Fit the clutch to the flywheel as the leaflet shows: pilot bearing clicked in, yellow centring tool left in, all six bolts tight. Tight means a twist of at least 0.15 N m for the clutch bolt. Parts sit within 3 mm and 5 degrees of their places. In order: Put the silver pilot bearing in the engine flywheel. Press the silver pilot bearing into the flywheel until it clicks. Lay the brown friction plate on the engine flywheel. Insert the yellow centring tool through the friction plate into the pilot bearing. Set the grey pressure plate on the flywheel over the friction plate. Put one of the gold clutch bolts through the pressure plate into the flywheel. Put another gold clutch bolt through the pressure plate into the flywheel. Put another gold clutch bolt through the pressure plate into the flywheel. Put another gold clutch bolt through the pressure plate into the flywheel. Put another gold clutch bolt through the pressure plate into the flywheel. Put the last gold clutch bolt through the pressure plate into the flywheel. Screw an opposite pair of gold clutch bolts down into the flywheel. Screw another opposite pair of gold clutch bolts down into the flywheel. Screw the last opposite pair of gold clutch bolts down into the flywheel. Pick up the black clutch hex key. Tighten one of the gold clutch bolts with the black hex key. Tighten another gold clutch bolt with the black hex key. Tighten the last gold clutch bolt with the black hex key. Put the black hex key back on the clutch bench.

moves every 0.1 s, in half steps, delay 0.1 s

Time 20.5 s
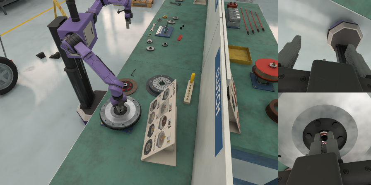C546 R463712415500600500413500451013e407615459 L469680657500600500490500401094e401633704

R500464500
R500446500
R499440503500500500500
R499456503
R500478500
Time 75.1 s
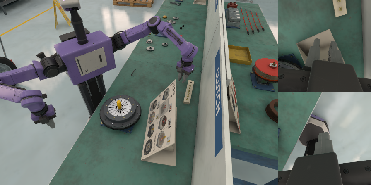C546 R382680365500600501409501459000e307635401 L567677445499600500574501433021e524617517

L574584488501448496500e507552440
L546616491499468496500e513560462
L522638496
L509648498
L500632500
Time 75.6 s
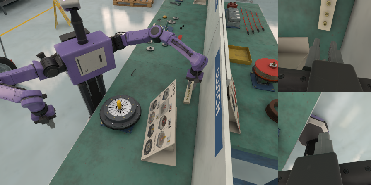C546 R382680365500600501409500459000e307635401 L582695444500600500594500465021e526628505

L498604499
L496568499
L498536499500500500500
hold
hold
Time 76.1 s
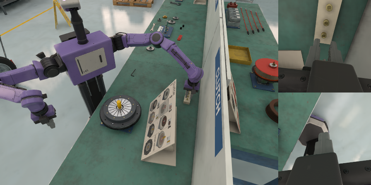C546 R382680365500600500409500459000e307635401 L582716444500600500594500465021e527635502

hold
L498510499
L496518501
L496532501
L496538501
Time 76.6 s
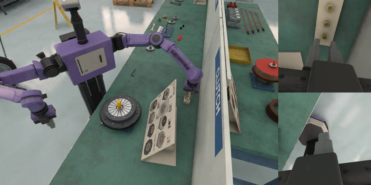C546 R382680365500600501409500459000e307635401 L582718444500600500594500465021e527636502

L498534501e502518501
L498524499e503518503
L500514500e503514503
L500506500e500504500
hold
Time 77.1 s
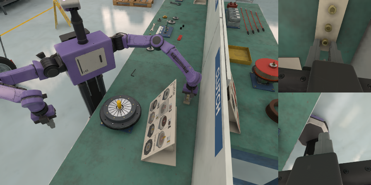C546 R382680365500600500409500459000e307635401 L582724444500600500594500465021e528639501

hold
hold
R500500500
L500500500500500500479
hold
hold
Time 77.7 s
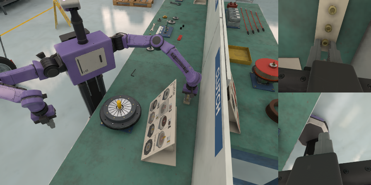C546 R382680365500600500409500459000e307635401 L582724444500600500594500465012e528639501

hold
L500494500
L500484500
L500460500
L499426502
L500392500
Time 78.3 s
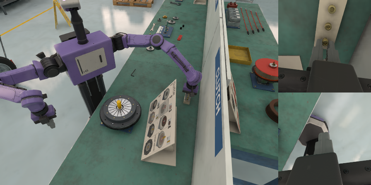C546 R382680365500600501409500459000e307635401 L582720444500600500594500465012e528638502

L500368500e494448521
L498354501499502502500
L495352503
L479366506499508502500
L454394516502514501500
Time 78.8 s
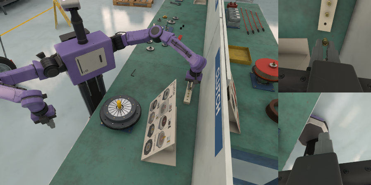C546 R382680365500600501409500459000e307635401 L581692444500600499593500464012e526627506

L420428524502524501500e492450577
L389460532502534501500e496464599
L364482529501542502500
L350494521501548502500
L345498509501550502500
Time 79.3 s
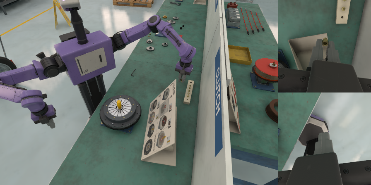C546 R382680365500600501409500459000e307635401 L562680449501600499584499445012e524617522

L343500496501550502500e493490538
L342500485501550502500e493490517
L343500481499552502500e492486498
L344502477499552502500e490480483
L345506475499552502500e490478470
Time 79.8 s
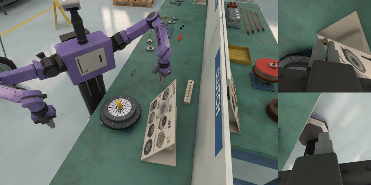C546 R382680365500600501409500459000e307635401 L526680446500600500555499417012e522613529

L345512473499550502500e488478455
L345518473499550502500e485478444
L348524472501550502500e482478432
L348528472499550502500e479480421
L348530472499550502500e474482411
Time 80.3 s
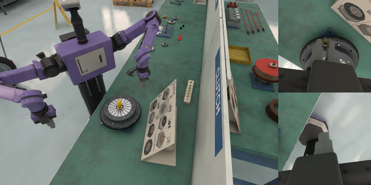C546 R382680365500600500409500459000e307635401 L498683440501600500526500403012e520609520

L348530470499550502500e468484403
L346530470499550502500e460490395
L347530468499550502500e453496390
L347530468499550502500e443502388
L347530468499550502500e435508387
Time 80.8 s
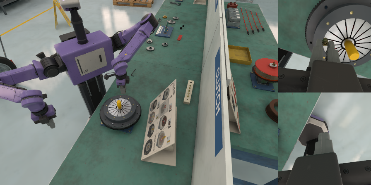C546 R382680365500600500409500459000e307635401 L467689433501600500490500400012e513605499

L351530469499550502500e430514392
L357532471499548504500e425520399
L378530475499540504500e435524416
L409528482499528504500e449522439
L445520490499518502500e469516462
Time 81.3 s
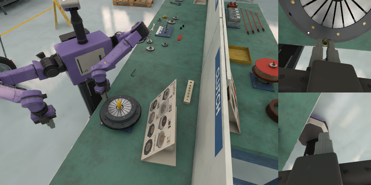C546 R382680365500600500409500459000e307635401 L438695426501600500459501409012e498607477

hold
L490504499
hold
hold
hold
L498510499
